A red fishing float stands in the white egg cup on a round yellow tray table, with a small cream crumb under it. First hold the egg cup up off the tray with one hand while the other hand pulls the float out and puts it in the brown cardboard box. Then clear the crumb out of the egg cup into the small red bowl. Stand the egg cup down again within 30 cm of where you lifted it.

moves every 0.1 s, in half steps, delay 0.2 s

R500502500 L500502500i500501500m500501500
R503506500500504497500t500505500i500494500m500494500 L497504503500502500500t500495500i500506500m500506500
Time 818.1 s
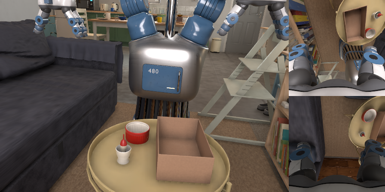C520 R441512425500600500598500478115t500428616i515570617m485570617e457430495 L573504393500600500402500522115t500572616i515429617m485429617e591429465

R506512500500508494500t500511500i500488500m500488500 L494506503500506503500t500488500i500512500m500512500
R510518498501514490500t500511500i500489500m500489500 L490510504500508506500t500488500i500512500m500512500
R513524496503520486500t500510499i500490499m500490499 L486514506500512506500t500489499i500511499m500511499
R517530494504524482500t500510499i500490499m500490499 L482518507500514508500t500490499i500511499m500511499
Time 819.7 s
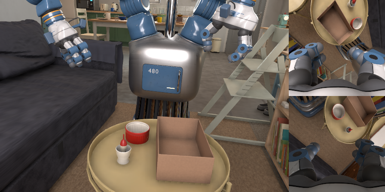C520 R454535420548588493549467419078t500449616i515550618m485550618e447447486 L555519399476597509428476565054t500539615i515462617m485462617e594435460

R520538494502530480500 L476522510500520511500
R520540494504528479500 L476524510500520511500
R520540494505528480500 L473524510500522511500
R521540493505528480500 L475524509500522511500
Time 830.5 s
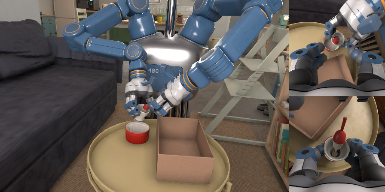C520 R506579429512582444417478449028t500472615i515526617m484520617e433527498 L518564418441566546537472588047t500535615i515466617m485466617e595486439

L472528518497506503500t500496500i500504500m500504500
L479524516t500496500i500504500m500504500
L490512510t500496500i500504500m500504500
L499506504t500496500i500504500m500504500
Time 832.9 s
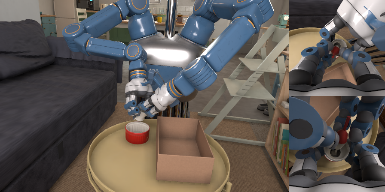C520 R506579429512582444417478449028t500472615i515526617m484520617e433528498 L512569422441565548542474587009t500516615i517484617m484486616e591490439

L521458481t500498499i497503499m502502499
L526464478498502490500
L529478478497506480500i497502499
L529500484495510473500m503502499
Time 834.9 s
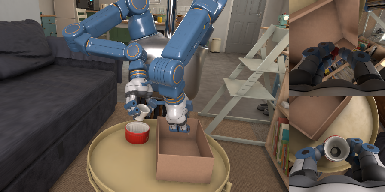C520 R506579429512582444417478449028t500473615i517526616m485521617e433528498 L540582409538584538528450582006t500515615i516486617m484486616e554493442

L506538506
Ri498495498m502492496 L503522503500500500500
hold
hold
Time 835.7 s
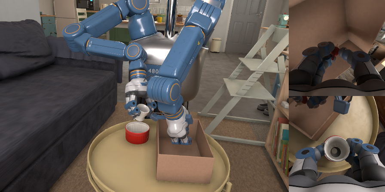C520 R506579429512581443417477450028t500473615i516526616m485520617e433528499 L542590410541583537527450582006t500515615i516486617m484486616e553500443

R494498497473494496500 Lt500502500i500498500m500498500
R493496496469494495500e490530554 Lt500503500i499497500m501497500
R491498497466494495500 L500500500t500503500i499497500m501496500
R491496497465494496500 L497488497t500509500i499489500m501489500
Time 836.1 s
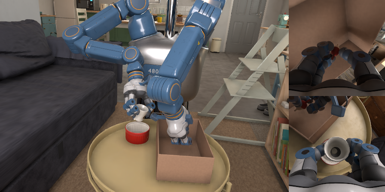C520 R504578428517569429418470452028t500473615i516526616m485520617e431533508 L542590410541583537527450582010t500517615i517484617m484485616e553500443

R493496496465494496500 L493474493t500515501i499486500m501485501
R491498495465494496500e504528557 L490460490t500517501i499483500m500481501
R489498495466494495500m502491496e505522549 L487446488t500517501i499484501m500484501
R490496496466494495500e509524548 L486428489
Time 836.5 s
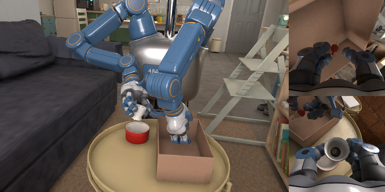C520 R502577427522547414419460457028t500473615i516526616m485520617e431540521 L541585409541583537527450582033t500529616i516473617m485473617e553496443

R491496495465496496500e517532549 L491416492i500493500
R493498496466494495500i500496499e524536548 L503408497e521420495
R494498497470494496500e528536546 L513410504m500498500
R494498497477496498500i500495499e529532539 L531424511
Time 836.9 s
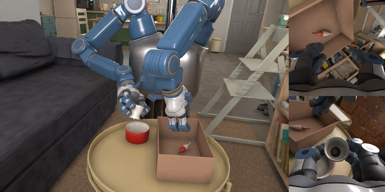C520 R501577426527523407419454465028t500472615i516526616m485520617e435547532 L539567407541584537527450582054t500539616i515462618m485463618e555482442

R496500499484498499500t500506498i499495498e526524528 L546442516
R497502500492498500500 L544462515
L534478511
L519492507
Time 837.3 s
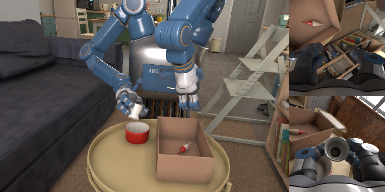C520 R500576426530511405419451469028t500472615i516526616m485520617e441553539 L547553410541584537527451582056t500540616i515462617m485462618e563466443

hold
hold
hold
R500502500493498521500e471474472
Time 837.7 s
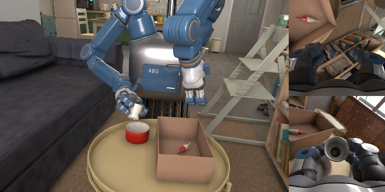C520 R500576426530511405419450469028t500472615i516526616m485520617e441554539 L550552411541583537527450582056t500540616i515462617m485462618e565464443

R500502500484496546500e446446440
R500502500479492568500e436418408
R500502500473490585500
R500502500472490595500t500507497m501491495
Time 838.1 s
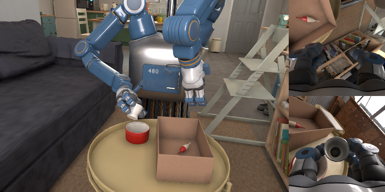C520 R500576426530511405440425473028t500472615i516526616m485520617e432544528 L549552411541583537527450582056t500540616i515462617m485462618e565464443

R500502500472490598500t500509497i499495498m501490495
R500502500471490600500t500510496i499494498m501489495
R500502500471488600500i500493497m502489494
R500502500471488600500t500511495i500492497m502488494
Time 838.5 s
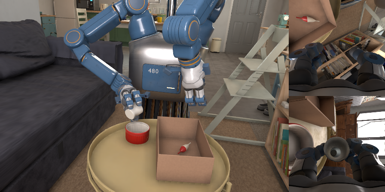C520 R500576426529511405509401492028t500473615i515526616m485520617e428532514 L549552411541583537527450582056t500540616i515462617m485462618e565464443

R500502500469488598500e502462452
R501502501469490598500
R501502501472490592500
R501502499476492580500
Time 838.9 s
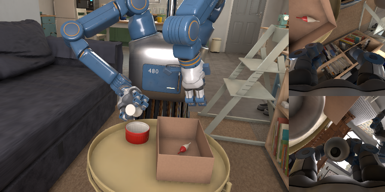C520 R500576426530510405574435516027t500473614i516525616m485520617e428524502 L549552411541583537527450582056t500540616i515462617m485462618e565464443

R500502500480494567500
R500502500487496548500e504482482
R500500500491496530500
R500502500495498514500t500508497i499494498
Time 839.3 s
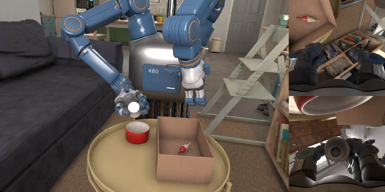C520 R500576425529511405595483527027t500473614i516525616m485520617e430519495 L549552411541583537527450582056t500540616i515462617m485462618e565464443

Rt500506498i499496498m501490495
R501502501
Ri500495499
hold
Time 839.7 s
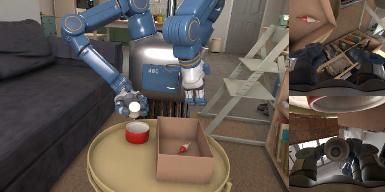C520 R500576425529510405595490528028t500473615i515526616m485520617e431518495 L549552411541583537527450582056t500540616i515462617m485462618e565464443

hold
R500502500508502474500
R500502500516506446500
R500502500523508425500t500508498i499495498
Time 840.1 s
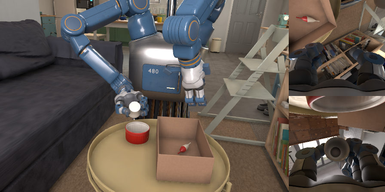C520 R500576425530511405594481527027t500473615i516525617m485520617e430519496 L550552411541583537527450582056t500540616i515462617m485462618e565464443

R500502500527510412500t500509497i499494498m502489495e487528546
R499502501528510405500t500510496i499493497m502488494
R499500501529510400500t500511495m502487493
R500502500531510399500i500492496m502486493e494534550
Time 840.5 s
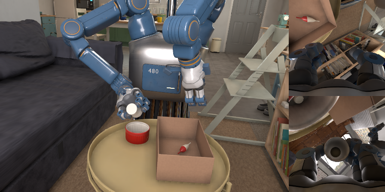C520 R500576425529510405565424512027t500473615i515525617m484520617e428526505 L549552411541583537527450582056t500540616i515462617m485462618e565464443

R500502500529510400500
R499502501529512403500
R501500501529510406500e507536551 L500500500
R501502501525508416500
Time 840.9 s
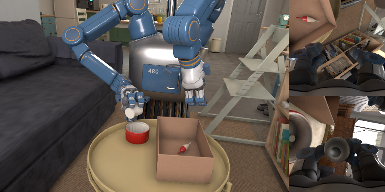C520 R500576425529511405495401487026t500473615i516525616m485520617e428534515 L549552411541583537527450582056t500540616i515462617m485462618e565464443

R499504499521508429500
R494508483524506451500
R491512469528504471500
R489516462529502481500
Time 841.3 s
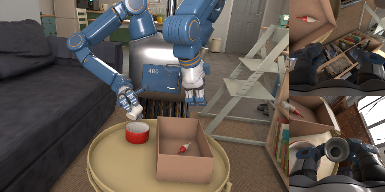C520 R499577424530514406445422471026t500473615i516525616m485520617e430539522 L550552411541583537527450582056t500540616i515462617m485462618e565464443

R489518462529500481500t500510497i500494498m502487494
R489516462529500481500t500511496i500493497m502486493
R489514462531502482500
R488514461531502482500
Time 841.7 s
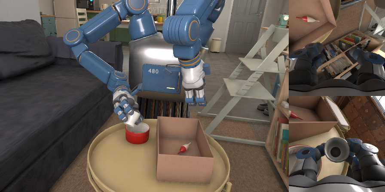C520 R497580415533530410434439456027t500473615i516525616m485520618e428532512 L549552411541583537527450582056t500540616i515462617m485462618e565464443

R488516461529502481500
R489516462529502481500
R489514462532502481500
R489516462532500481500
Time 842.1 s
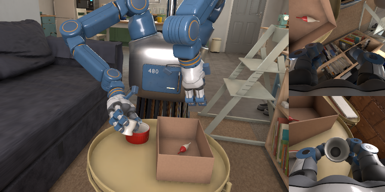C520 R495583407537545418426461445027t500473615i516525616m485520618e429522500 L549552411541583537527450582056t500540616i515462617m485462618e565464443

R489518462529500481500
R488526463528502482500
R489536468525502485500
R494544477517502488500
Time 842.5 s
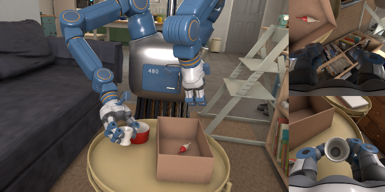C520 R493587398544557430422486439027t500473615i516525616m485520618e433513489 L549552411541583537527450582056t500540616i515462617m485462618e565464443

R498548490508500494500
R499542499t500509496i499494498m502487493
R500530500t500507498i499496499m502489495
R500516500
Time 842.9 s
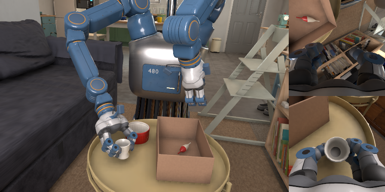C520 R492596395547560435421495439027t500473615i516525616m485520618e439517485 L549552411541583537527450582056t500540616i515462617m485462618e565464443

Rt500507497
hold
hold
Rt500504499i500498499m501494497
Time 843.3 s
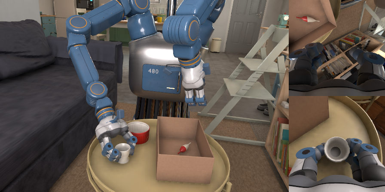C520 R492598395546560435421495439027t500473615i515525617m484520618e439519485 L550552411541583537527450582056t500540616i515462617m485462618e565464443

Rt500500501i500499500m500499500
Rt500499500i500501500m500501500
Rt500498500i500502500m500502500
Ri500503500m500502500
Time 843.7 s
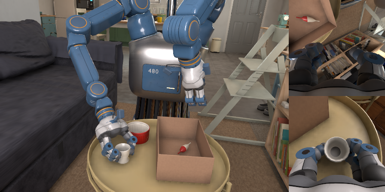C520 R492598395546560435421495439029t500471616i515526617m484521618e439519485 L550552411541583537527450582056t500540616i515462617m485462618e565464443

Rt500497500i500503500m500503500
Rt500491500i500509500m501513499
Rt500487500i500513500m501517499
Rt500490500i500510500
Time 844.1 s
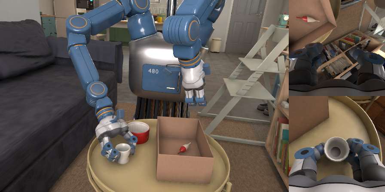C520 R492598395546560435421495439036t500468616i515529617m484524618e439519485 L549552411541583537527450582056t500540616i515462617m485462618e565464443

Rt500495500
hold
hold
R494496506
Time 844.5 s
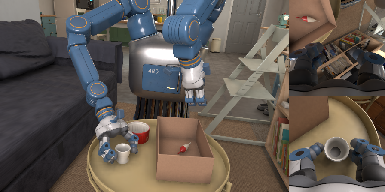C520 R492598395546560435421495439057t500459616i515539617m485538617e439519485 L550552411541583537527450582056t500540616i515462617m485462618e565464443

R489488514
R482474527
R475460537
R471446542
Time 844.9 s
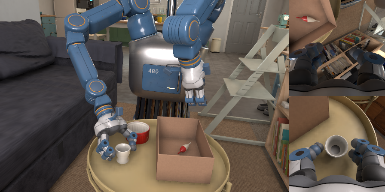C520 R489595398546560435421495439058t500459616i515539617m485539617e435516487 L550552411541583537527450582056t500540616i515462617m485462618e565464443

R471434542
R473432540501500499500
R475436534
R482446527
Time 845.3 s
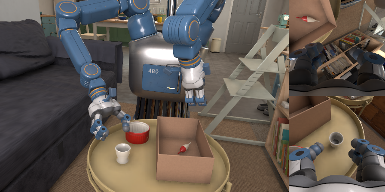C520 R483581407546560435421495439058t500459616i515539617m485539617e425502495 L550552411541583537527450582056t500540616i515462617m485462618e565464443

R486460520
R490476513
hold
R500500500
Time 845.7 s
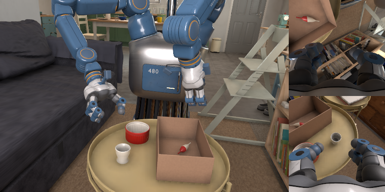C520 R479571412546560435421495439058t500459616i515539617m485539617e421493499 L550552411541583537527450582056t500540616i515462617m485462618e565464443

hold
hold
R507494513
R516486527
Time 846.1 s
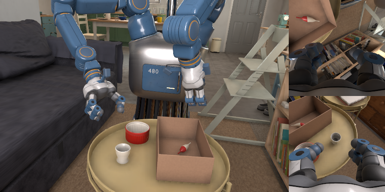C520 R479571412547560435421495439058t500459616i515539617m485539617e421493499 L550552411541583537527450582056t500540616i515462617m485462618e565464443

R523476539
R528470549
R531470555
R532470553
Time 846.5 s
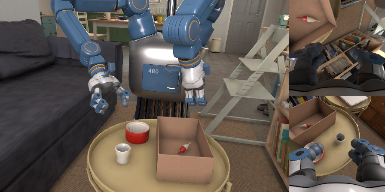C520 R484566420546560435421495439058t500459616i515539617m485539617e419488503 L550552411541583537527450582056t500540616i515462617m485462618e565464443

R526476542
R519484529
R507492515
R503498506
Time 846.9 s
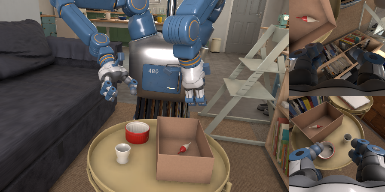C520 R490560429546560435421495439058t500459616i515539617m485539617e418484507 L550552411541583537527450582056t500540616i515462617m485462618e565464443

hold
hold
hold
hold
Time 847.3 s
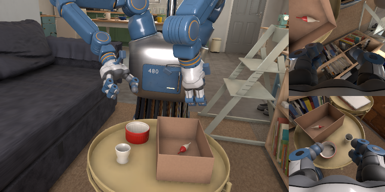C520 R490560430547560435421495439058t500459616i515539617m485539617e418483507 L550552411541583537527450582056t500540616i515462617m485462618e565464443

hold
hold
hold
hold
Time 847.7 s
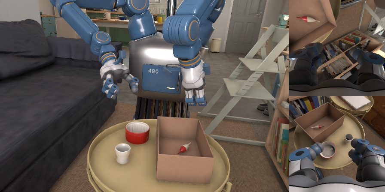C520 R490560430547560435421495439058t500459616i515539617m485539617e418483507 L550552411541583537527450582056t500540616i515462617m485462618e565464443

hold
hold
hold
hold
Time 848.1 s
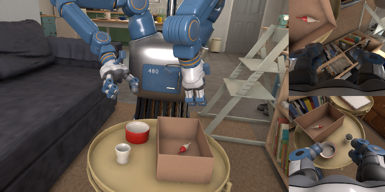C520 R490560430547560435421495439058t500459616i515539617m485539617e418483507 L550552411541583537527450582056t500540616i515462617m485462618e565464443

hold
hold
hold
hold
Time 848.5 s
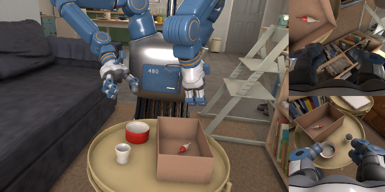C520 R490560430547560435421495439058t500459616i515539617m485539617e418483507 L550552411541583537527450582056t500540616i515462617m485462618e565464443

done
